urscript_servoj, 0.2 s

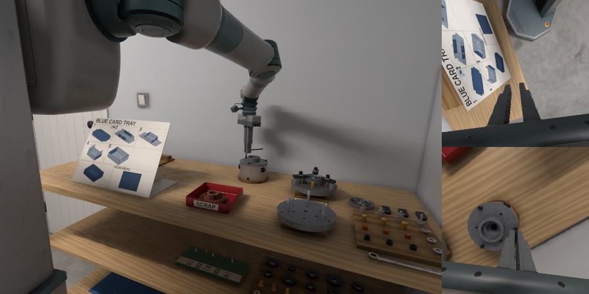R joints 83 25 -107 47 -81 71 -110, 781 -311 122, 0 0 -100, 76 64 0, 4. L joints 103 72 -90 133 101 -96 129, 424 360 368, 0 0 -100, -93 37 0, 19. Torso joints 894. Base. Camera -370 -477 390, 95 24 -21, 25 -97 1
servoj([1.4424, 0.4450, -1.8671, 0.8146, -1.4079, 1.2310, -1.9120]) # right
rq_move(246) # right
servoj([1.7951, 1.2553, -1.5707, 2.3136, 1.7629, -1.6780, 2.2589]) # left
rq_move(218) # left
set_torso([0.894])
set_base([0.000, 0.000, 0.0000])

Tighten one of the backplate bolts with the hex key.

servoj([1.4418, 0.4476, -1.8738, 0.8154, -1.4039, 1.2263, -1.6701]) # right
rq_move(255) # right
servoj([1.7948, 1.2539, -1.5710, 2.3121, 1.7630, -1.6782, 2.2588]) # left
